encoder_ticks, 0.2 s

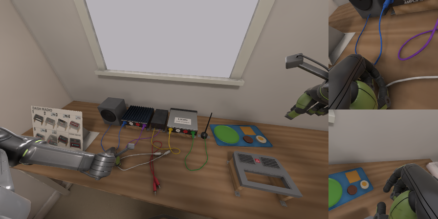R joints 136 65 -110 117 -107 95 -88, 462 -342 1034, 17 4 -99, 71 -70 10, 10, tips 17 29 107, 17 65 108, 6 43 74, -10 40 66, -22 39 59. L joints 87 68 -127 139 -157 86 -43, 339 304 709, 9 -8 -99, -68 -74 0, 0, tips 18 -41 106, 19 -51 107, 7 -45 64, -10 -42 57, -22 -41 52. Torso joints 290. Base. Head 11 38. Camera 105 17 1272, 77 15 -61, 19 -98 0
3591,2787,792,3380,830,3129,1044,10,17,29,107,17,65,108,6,43,74,-10,40,66,-22,39,59,3033,2827,604,3634,267,3029,1555,0,18,-41,106,19,-51,107,7,-45,64,-10,-42,57,-22,-41,52,290,0,0,2048,2176,2479

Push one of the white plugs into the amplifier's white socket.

3591,2787,792,3381,830,3130,1044,10,17,29,107,17,64,108,6,43,73,-10,40,66,-21,39,59,3032,2826,603,3633,266,3028,1556,6,17,-29,106,17,-64,107,6,-44,70,-10,-40,62,-21,-39,59,290,0,0,2048,2175,2479
